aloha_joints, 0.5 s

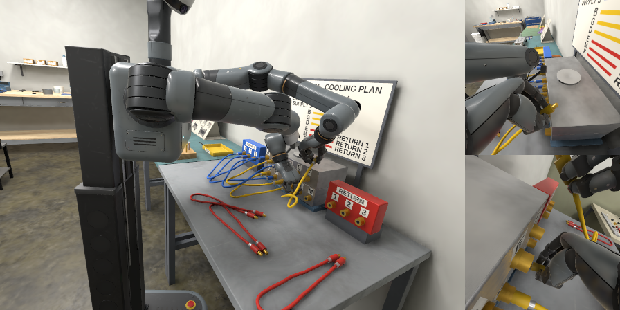R joints 90 3 -96 55 -109 88 -33, 540 113 874, 16 16 -97, 36 -93 -10, 9, tips 14 33 124, 25 59 125, 6 59 125, -14 43 56. L joints 104 23 -105 58 -85 106 10, 594 78 1031, 42 26 -87, 65 -75 9, 9, tips 16 -36 122, 25 -62 124, 6 -61 124, -14 -43 56. Torso joints 685. Base. Camera 226 -708 1279, 7 95 -30, 100 -5 8
[1.809, 0.401, -1.834, 1.012, -1.478, 1.856, 0.176, 0.09, 0.016, -0.036, 0.122, 0.025, -0.062, 0.124, 0.006, -0.061, 0.124, -0.014, -0.043, 0.056, 1.565, 0.054, -1.671, 0.967, -1.904, 1.528, -0.569, 0.10, 0.014, 0.033, 0.124, 0.025, 0.059, 0.125, 0.006, 0.059, 0.125, -0.014, 0.043, 0.056, 0.685, 0.000, 0.000, 0.000]

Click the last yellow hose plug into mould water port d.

[1.809, 0.402, -1.834, 1.013, -1.478, 1.856, 0.175, 0.00, 0.021, -0.065, 0.108, 0.024, -0.046, 0.118, 0.006, -0.046, 0.116, -0.013, -0.043, 0.056, 1.566, 0.045, -1.670, 0.956, -1.906, 1.528, -0.561, 0.00, 0.021, 0.070, 0.107, 0.024, 0.041, 0.118, 0.006, 0.040, 0.115, -0.013, 0.043, 0.056, 0.685, 0.000, 0.000, 0.000]
